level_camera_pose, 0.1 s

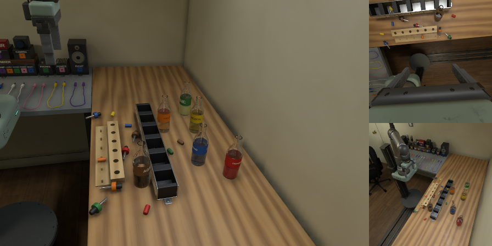R -313 225 651, 0 100 0, 27 0 -96, 110. Base. Camera 655, 5 53 85, 100 -9 0
R422556413500600500527500404110 B500500500

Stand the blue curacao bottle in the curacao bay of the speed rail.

R427553429500600500527500404110
